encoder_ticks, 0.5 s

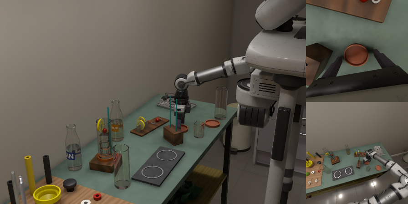R joints 85 104 -106 108 -81 70 5, 641 -260 872, 1 1 -100, 25 -97 -1, 96. Torso joints 652. Base. Camera -40 1275 1701, 44 -81 -39, -88 -47 -1
3011,3232,841,3279,1131,2844,2108,96,652,0,0,2048

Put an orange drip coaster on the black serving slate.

3008,3225,832,3278,1123,2838,2110,65,652,0,0,2048
